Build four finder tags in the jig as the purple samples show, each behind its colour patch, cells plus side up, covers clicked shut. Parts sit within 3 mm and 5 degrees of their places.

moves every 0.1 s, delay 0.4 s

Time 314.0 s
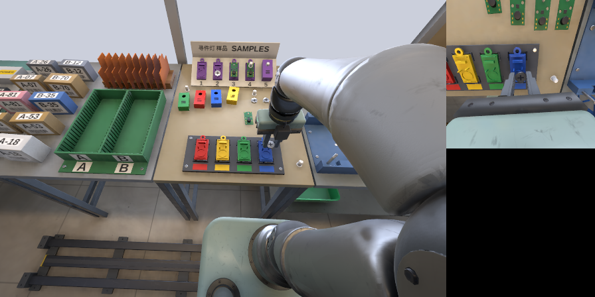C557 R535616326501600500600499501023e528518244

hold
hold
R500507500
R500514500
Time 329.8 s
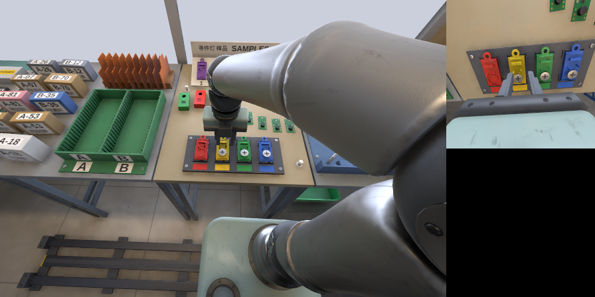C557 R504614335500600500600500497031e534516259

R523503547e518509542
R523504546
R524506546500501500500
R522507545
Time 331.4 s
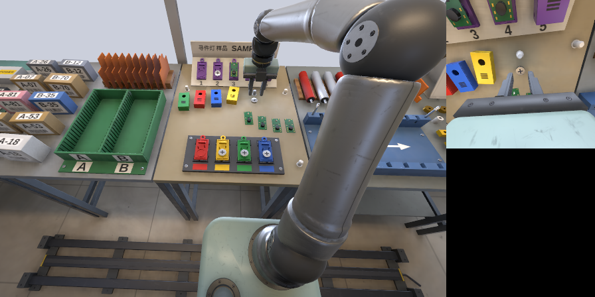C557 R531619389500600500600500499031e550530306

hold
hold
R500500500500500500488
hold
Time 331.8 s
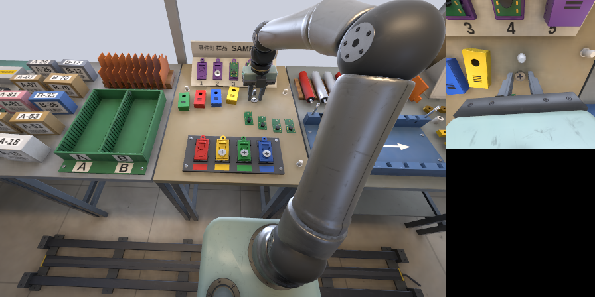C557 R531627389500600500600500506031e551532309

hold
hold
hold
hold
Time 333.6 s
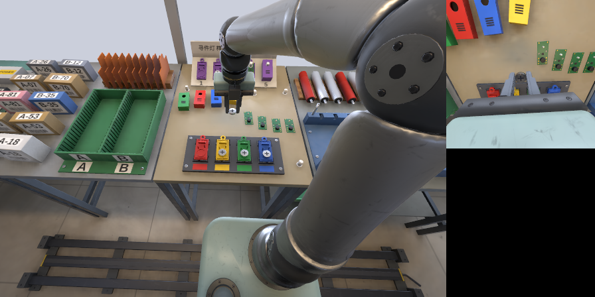C557 R504611354501600501600499501023e538518277

R472508465500501500500
R478509471499502500500
R485508480
R491507489500501500500
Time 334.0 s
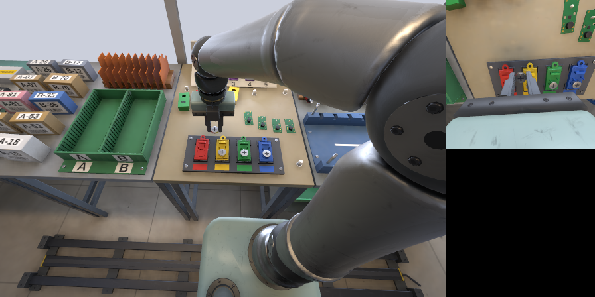C557 R490613336500600500600500500023e534516266

R496505495
R499504499
hold
hold
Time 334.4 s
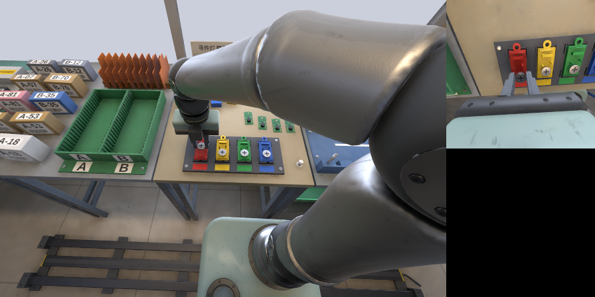C557 R483616326501600500600499497023e533516263

hold
R500507500
R500514501
R500515501
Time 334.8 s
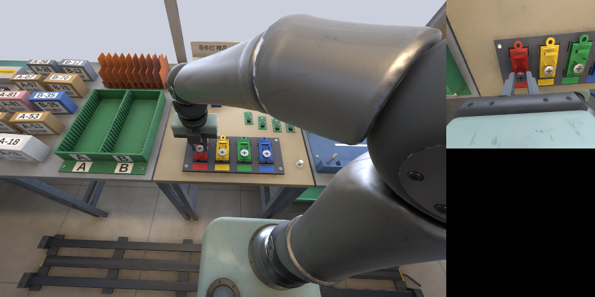C557 R483617326500600500600500497023e533516264

R500510500
R500505500
hold
R500502500
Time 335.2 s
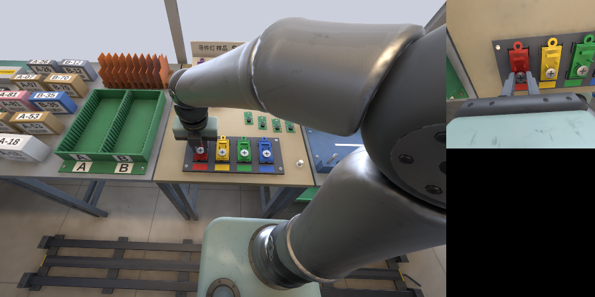C557 R483622326500600500600500497023e533517267

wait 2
R500502500500500500510
R500501500500500500508
hold
R500497500
R502487502
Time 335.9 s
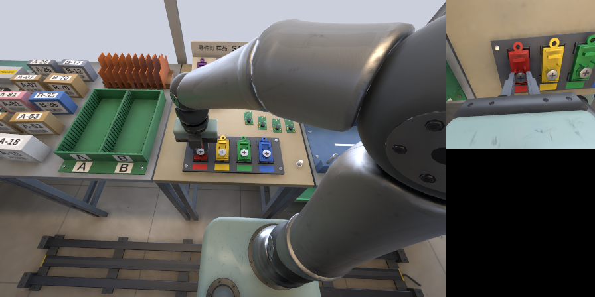C557 R483622326500600500600500497032e533517268

R508478505500501500506
R522478514
R537484524
R544490529
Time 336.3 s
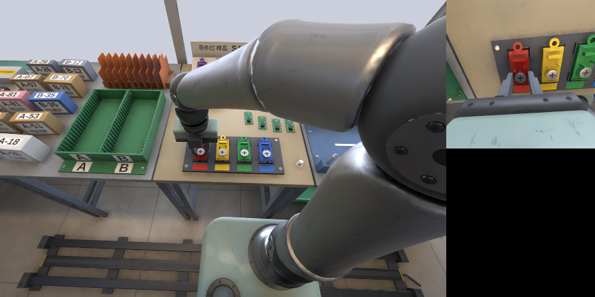C557 R483620327500600500600500497031e533516266

R546495530500501500500
R546500530
R546502530
R546505530
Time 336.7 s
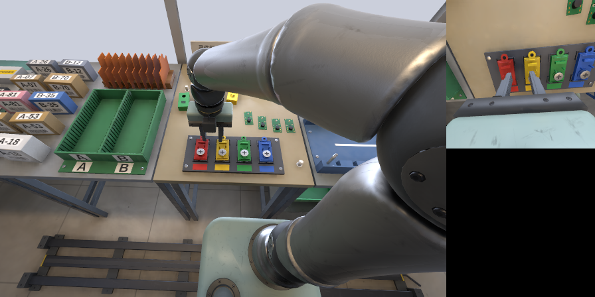C557 R497613336500600500600500496037e534516262

R545508529500501500500
R543510528
R538511525501501499500
R528509518e513504518
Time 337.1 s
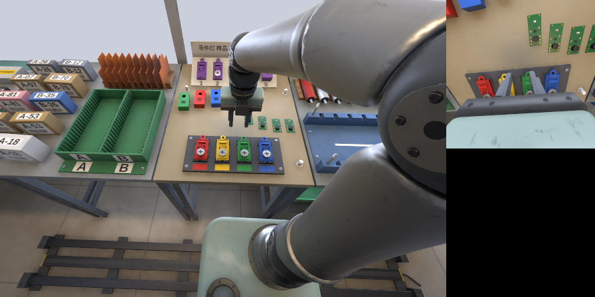C557 R517613349500600500600500496037e537517270

R517507511
R508504505
R502501502
hold
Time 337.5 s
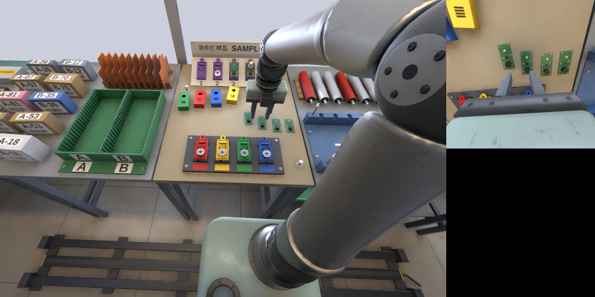C557 R534618360500600500600500494037e543518279

hold
R499512499
R499523499
R500523500
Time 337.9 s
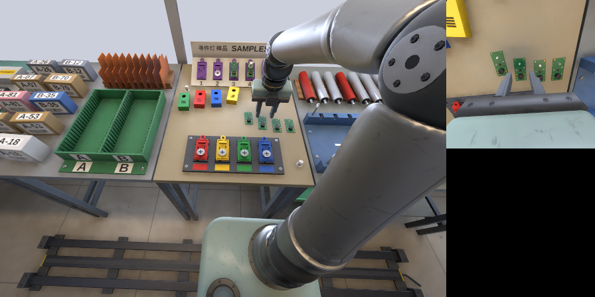C557 R536619361500600500600500494037e544519281

R500515500
R500508500
hold
hold
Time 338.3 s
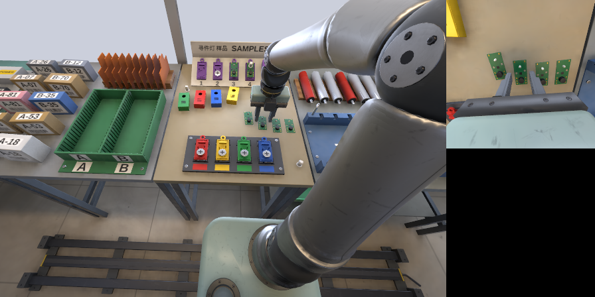C557 R536626361500600500600500494037e545520284

R500502500500501500489
hold
hold
hold
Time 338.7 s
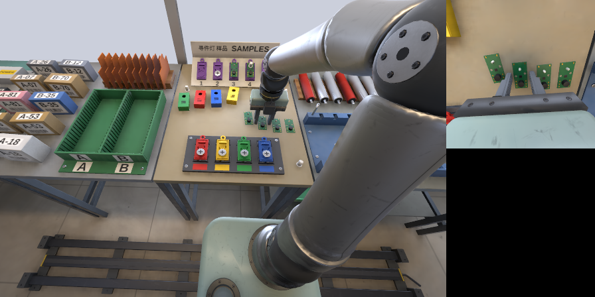C557 R536628361500600500600500494037e546520285

R500502500500500500496
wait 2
R500493499
R498482496
R491474486500499500500
R485474475
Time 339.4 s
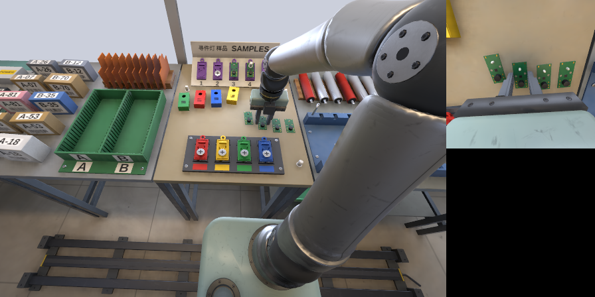C557 R536628361500600500600500493029e546520285

R480480466
R477488462499499500500
R476495461
R477499461
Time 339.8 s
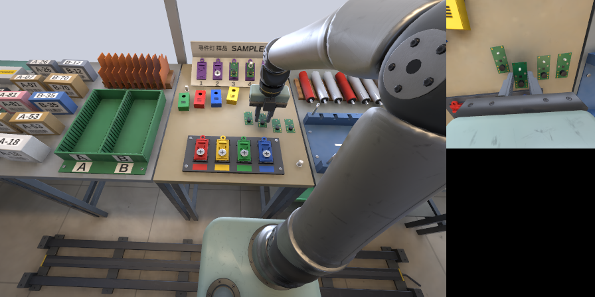C557 R532618355500600501600500494029e541517275

R481503467500499500500
R485505474
R490505482
R493505489499499501500
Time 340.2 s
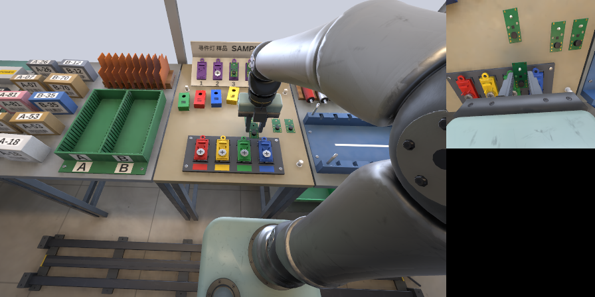C557 R522615338500600500600500495029e534516258

R497505496
R499503500
R500501500
hold
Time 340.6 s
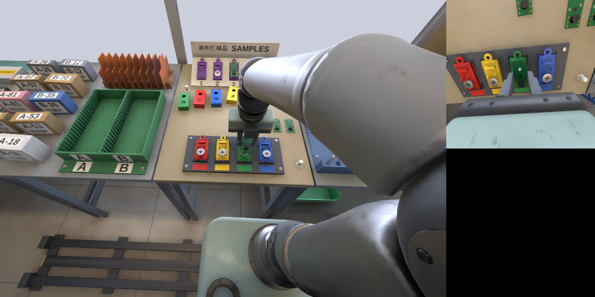C557 R517617329500600500600500497029e531517250

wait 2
R500503500
R500506501
R500507501
R500507500
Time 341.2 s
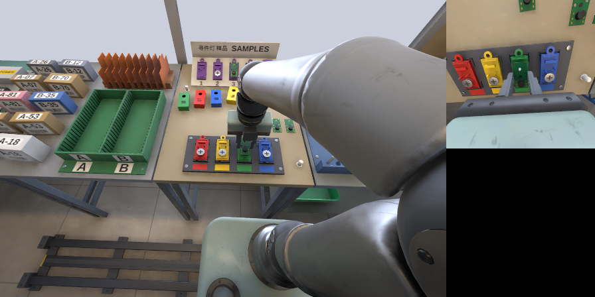C557 R517618329500600500600500497029e531517251

R500506500
R500504500
hold
hold
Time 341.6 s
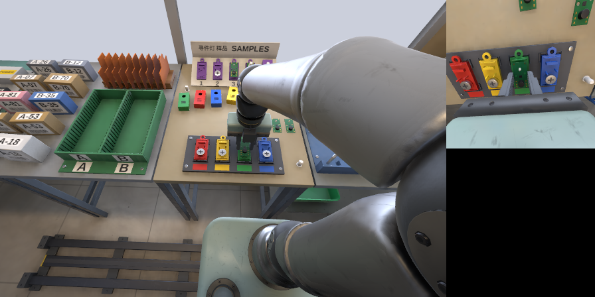C557 R517621329500600500600500497029e532516253

R500502500
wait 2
R500501500500500500510
R500501500500500500508
R500500500
R500497500
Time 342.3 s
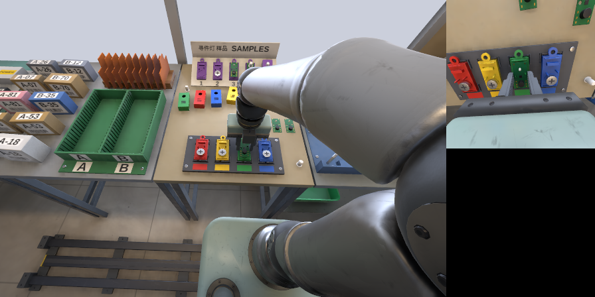C557 R517621329500600500600500497029e532516253

R502489501
R505481505
R516480515
R527484525
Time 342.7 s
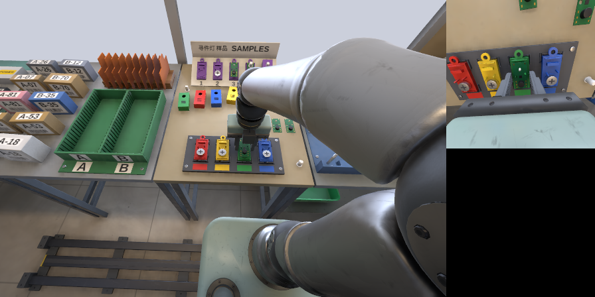C557 R517621329500600500600500497037e532516253

R533491530
R535498532
R536504533
R535507532
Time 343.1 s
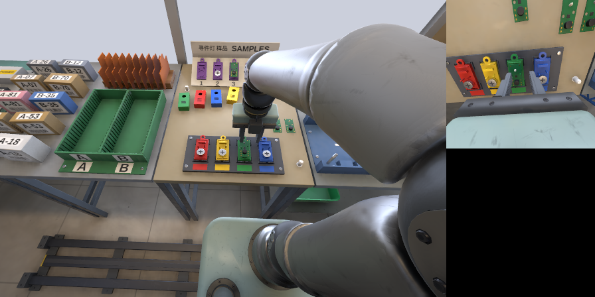C557 R524613335500600500600500497037e533516254

R531510529
R527512525
R519511518
R511508510
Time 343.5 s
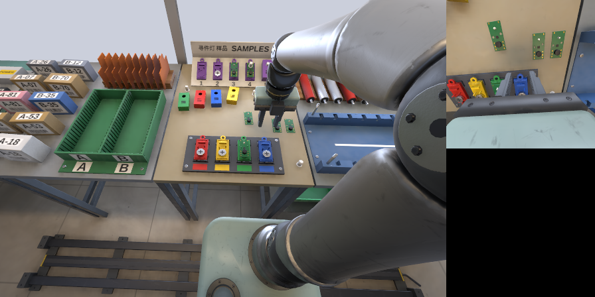C557 R539614350499600499600501497037e539517268

R505504504
hold
hold
R500512500
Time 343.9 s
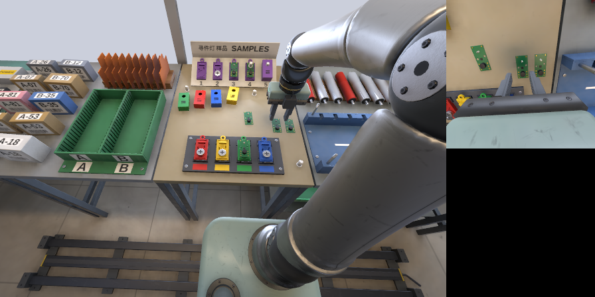C557 R548619358500600499600500497037e544518278

R501523500
R501522500
R500515500
R499509500
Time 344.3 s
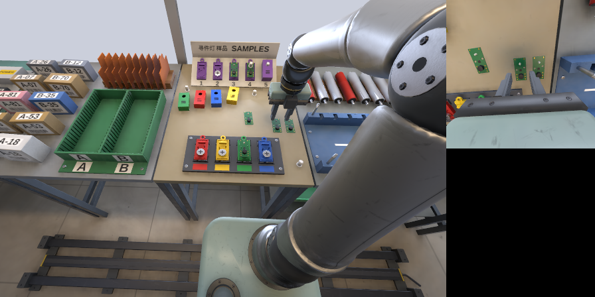C557 R548621358500600500600500497037e545519279

hold
hold
R500502500500500500489
hold
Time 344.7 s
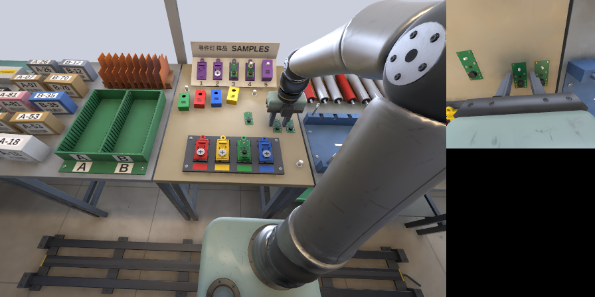C557 R549628358500600500600500497037e547520283

hold
hold
R500502500500500500496
hold
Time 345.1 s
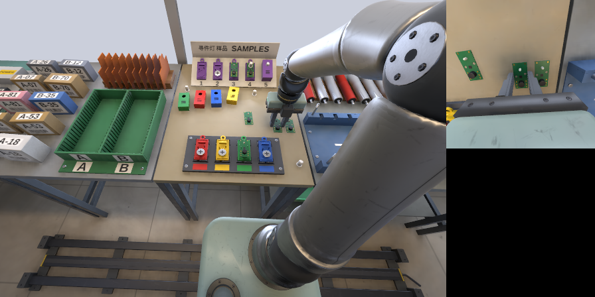C557 R549628358500600500600500497029e546519283

hold
R499490498
R497478494
R491470482
R485471469
R480479458
R478490455
R479499458499499500500
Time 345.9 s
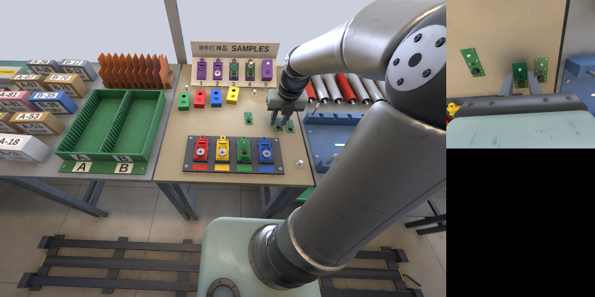C557 R548621356500600500600500497029e543518275

R483504465e482502467
R488505476
R493505486
R497505494500499500500
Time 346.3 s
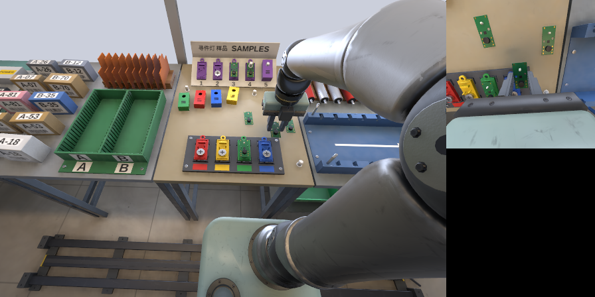C557 R539614338500600501600500497029e533516254

R499503498500499500500
R500502500
hold
R500500500
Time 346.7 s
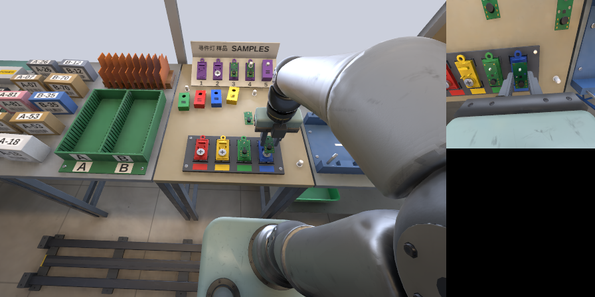C557 R534616329500600500600500498029e530517248

hold
R500501500
R500505501500501500500
R499510501
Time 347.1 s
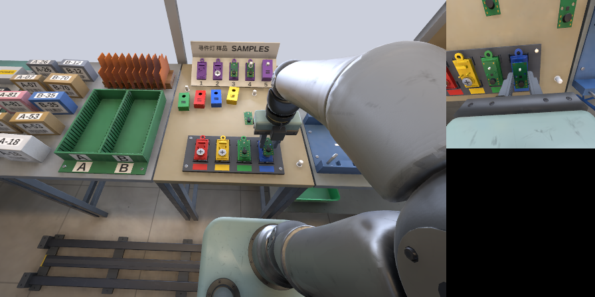C557 R534617328500600500600500498029e530517248

R499510501500501500500
R500507500
R500505500
R500504500
hold
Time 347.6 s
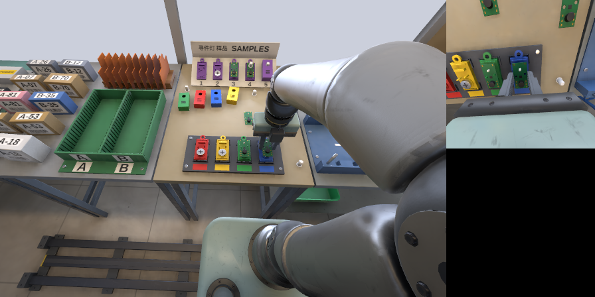C557 R534620329500600500600500497029e531517250

hold
hold
R500502500500500500510
R500501500500500500508
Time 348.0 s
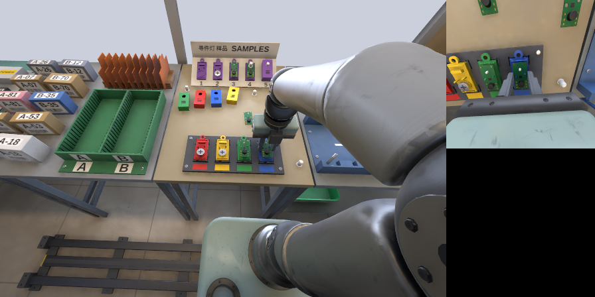C557 R534621329500600500600500497029e531517251

R500500500
R500497500
R500489500
R502481502
R511479512
R522481523
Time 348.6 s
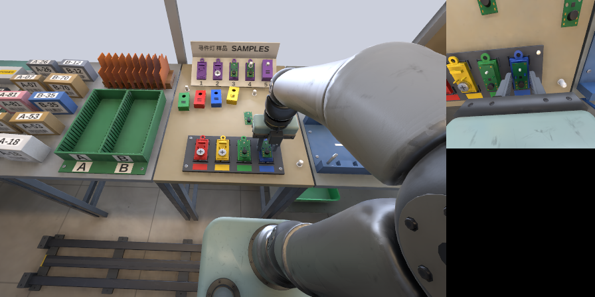C557 R534621329500600500600500497037e531517251

R528489530
R531497533
R532504533
R531508532
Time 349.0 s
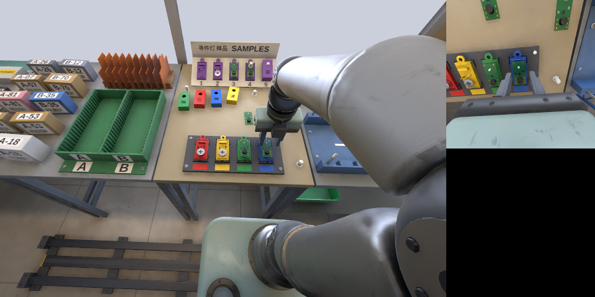C557 R537614332500600500600500497037e532516252

R527512529
R522514524
R515512516
R509508510
